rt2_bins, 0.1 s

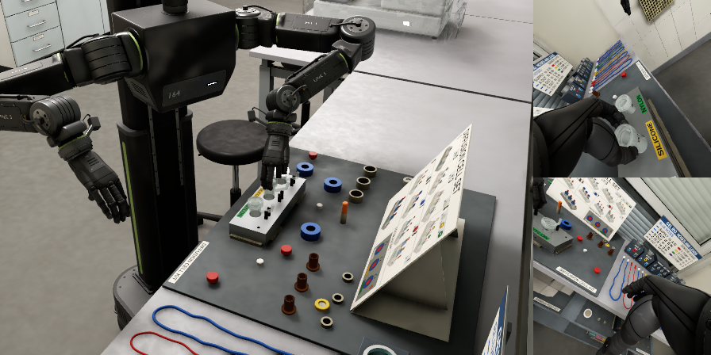R 362 -371 980, 0 0 -100, 97 26 0, 81, tips 13 -10 103, 18 89 104, 3 90 105, -11 90 102, -24 88 86. L 394 30 893, 0 0 -100, -64 76 0, 31, tips 14 -17 105, 20 -60 105, 6 -61 105, -8 -36 47, -18 -35 43. Base. Camera 1211 -694 1602, -63 55 -54, 65 76 3

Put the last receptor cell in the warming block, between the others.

0 128 128 128 128 128 128 0 128 128 128 128 128 128 128 128 128 128 128 128 128 128 128 128 128 126 128 128 128 207 128 128 128 128 128 128 128 128 128 128 128 128 128 128 128 128 128 128
